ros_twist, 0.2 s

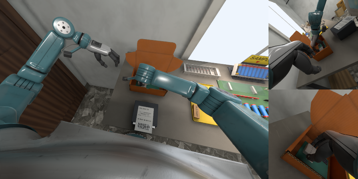R 489 35 836, 0 0 -100, 100 1 0, 33, tips 14 23 124, 21 71 125, 4 72 125. L 480 212 951, 4 -20 -98, -17 96 -21, 46, tips 15 -16 124, 21 -77 125, 4 -78 125. Base. Camera 151 14 1304, 50 10 -86, 20 -98 0

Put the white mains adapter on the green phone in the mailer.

right_twist: {linear: {x: 0.000, y: 0.000, z: 0.000}, angular: {x: 0.00, y: 0.00, z: 0.00}}
right_gripper: {position: 0.036}
right_thumb: {thumb_x: -0.002, thumb_y: -0.067, thumb_z: 0.011}
right_index: {index_x: 0.001, index_y: 0.046, index_z: 0.008}
right_middle: {middle_x: -0.001, middle_y: 0.031, middle_z: 0.007}
left_twist: {linear: {x: 0.000, y: 0.000, z: 0.000}, angular: {x: 0.00, y: 0.00, z: 0.00}}
left_gripper: {position: 0.046}
left_thumb: {thumb_x: 0.000, thumb_y: 0.000, thumb_z: 0.000}
left_index: {index_x: 0.000, index_y: 0.000, index_z: 0.000}
left_middle: {middle_x: 0.000, middle_y: 0.000, middle_z: 0.000}
cmd_vel: {linear: {x: 0.000, y: 0.000}, angular: {z: 0.00}}
